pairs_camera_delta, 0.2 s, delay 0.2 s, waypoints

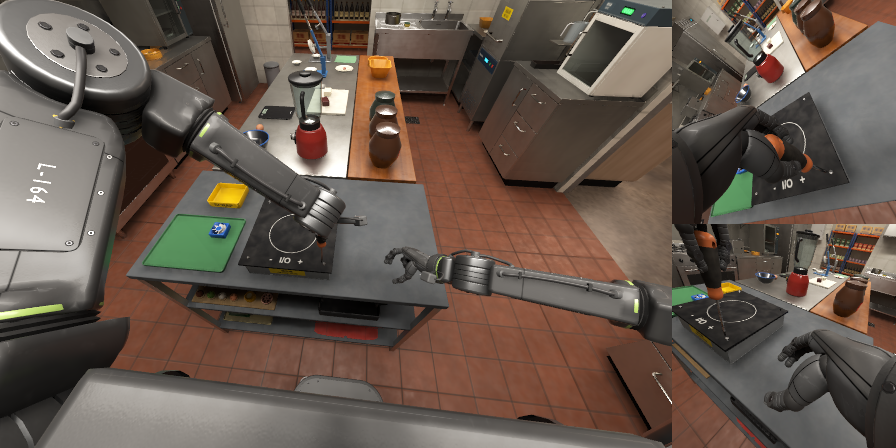R 152 124 600, -52 59 62, -15 -78 61, 44, tips 12 11 104, 20 67 105, 5 68 105, -8 34 55, -18 33 50. L -33 16 574, -1 63 77, 17 76 -62, 24, tips 13 -19 104, 20 -54 105, 5 -58 105, -9 -36 47, -18 -35 43. Base. Head 6 51. Camera 721, 0 -62 -78

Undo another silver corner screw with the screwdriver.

R: position x=+0 y=+0 z=+0 grip=+1 thumb thumb_x=+0 thumb_y=+0 thumb_z=+0 index index_x=+0 index_y=+0 index_z=+0 middle middle_x=+0 middle_y=+0 middle_z=+0 ring ring_x=+0 ring_y=+0 ring_z=+0 little little_x=+0 little_y=+0 little_z=+0 | L: position x=-5 y=+3 z=-3 rotation rx=-0.1 ry=+36.8 rz=+45.9 grip=-14 thumb thumb_x=+0 thumb_y=-20 thumb_z=-5 index index_x=-1 index_y=+7 index_z=-2 middle middle_x=+0 middle_y=+11 middle_z=-5 ring ring_x=+1 ring_y=+2 ring_z=+0 little little_x=+1 little_y=+1 little_z=+1 | base forward=+1 left=+0 turn_left=+0.0
